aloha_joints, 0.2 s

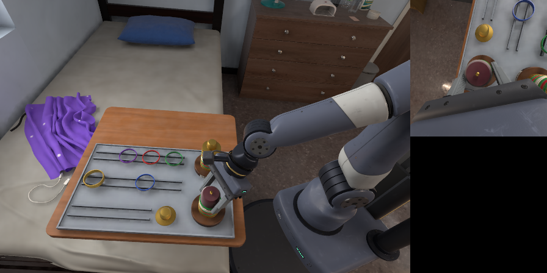R joints 20 6 116 21 35 136, 425 -86 91, 46 5 -89, 14 -99 1, 59. Torso joints 383. Base. Camera 566 165 644, -27 -62 -74, -94 33 7
[0.357, 0.113, 2.016, 0.372, 0.612, 2.382, 0.54, 0.383, 0.000, 0.000, 0.000]

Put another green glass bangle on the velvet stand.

[0.355, 0.114, 2.016, 0.370, 0.611, 2.384, 0.66, 0.383, 0.000, 0.000, 0.000]
